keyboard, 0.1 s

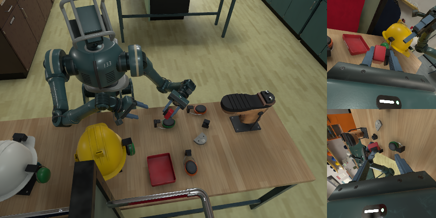R -76 817 613, 74 63 24, -59 78 -22, 72. L 65 878 658, -57 18 -80, -81 -31 50, 39. Base. Camera 1087, 4 79 61, 100 -4 0

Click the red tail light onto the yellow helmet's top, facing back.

L> a21 r6 s7 k1 e3 j1 x10
